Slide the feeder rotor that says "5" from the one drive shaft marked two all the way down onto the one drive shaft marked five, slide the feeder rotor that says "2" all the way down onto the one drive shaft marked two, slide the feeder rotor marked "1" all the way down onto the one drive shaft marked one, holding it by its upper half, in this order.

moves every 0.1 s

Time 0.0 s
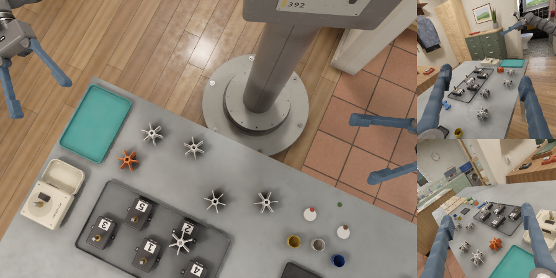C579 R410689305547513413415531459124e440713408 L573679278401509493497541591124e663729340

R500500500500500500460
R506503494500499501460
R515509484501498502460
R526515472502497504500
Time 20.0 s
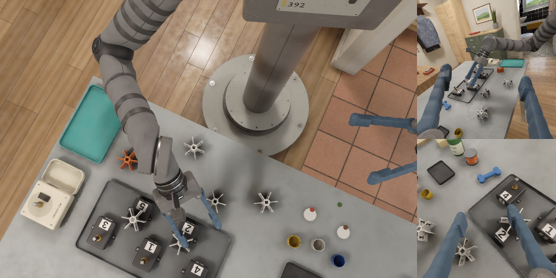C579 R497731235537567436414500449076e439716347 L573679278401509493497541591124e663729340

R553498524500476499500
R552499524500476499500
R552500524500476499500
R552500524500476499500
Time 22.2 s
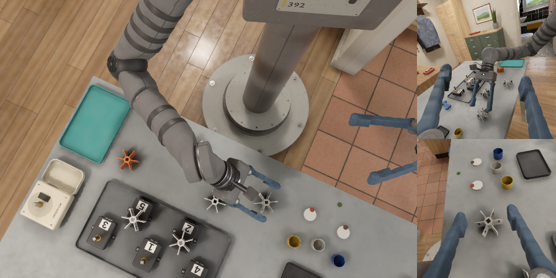C579 R538741253568566468457500410076e448721340 L573679278401509493497541591124e663729340

R508526496500501500500
R507522496
R505516497
hold
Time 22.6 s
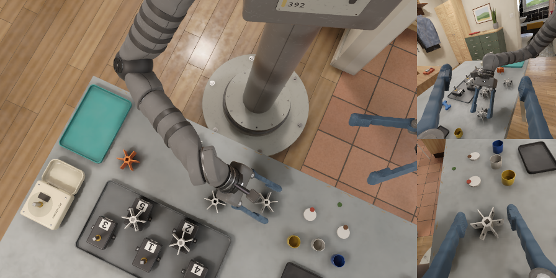C579 R541749251568566467457500410076e451723341 L573679278401509493497541591124e663729340

hold
hold
R500500500500500500465
hold
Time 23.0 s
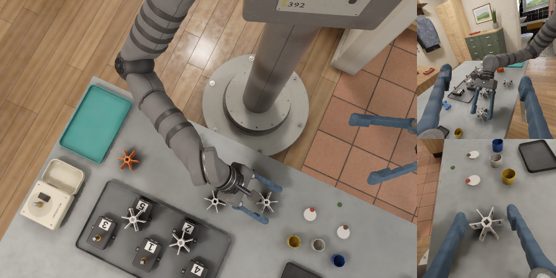C579 R541750251568566467457500410076e451723341 L573679278401509493497541591124e663729340

hold
R500500500
hold
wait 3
R500486500
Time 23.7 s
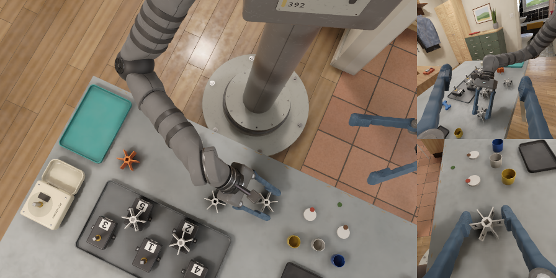C579 R541750251568566467457500410055e451723341 L573679278401509493497541591124e663729340

R498471499e496493492
R486459493
R472457487
R456460480500501500500
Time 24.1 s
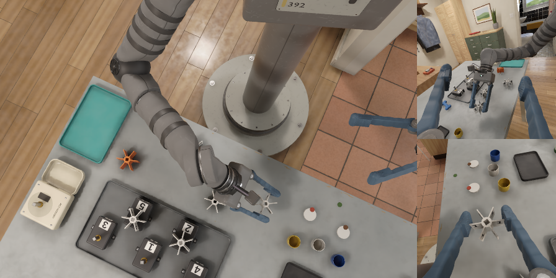C579 R539741250568566467456500410055e448720338 L573679278401509493497541591124e663729340

R446466476
R440472472500502500500
R437478471500502499500e479477496
R436484470500502500500e482480496
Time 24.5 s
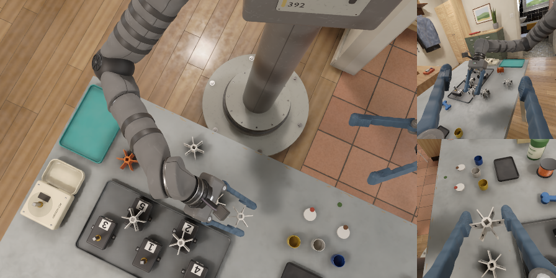C579 R519730241567566466455500411055e440711335 L573679278401509493497541591124e663729340

R435489469500503500500
R434494469
R433497469500503500500
R433499469
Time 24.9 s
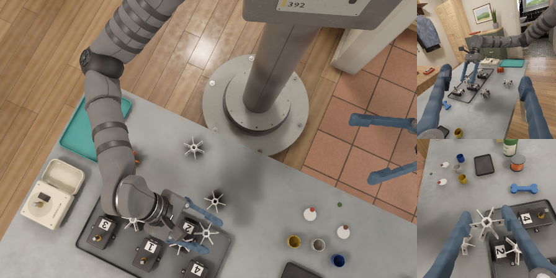C579 R498727231567566465453500412055e435704333 L573679278401509493497541591124e663729340

R433500470499503500500
R433501469e496481484
R434502470500503501500e499480481
R441504472
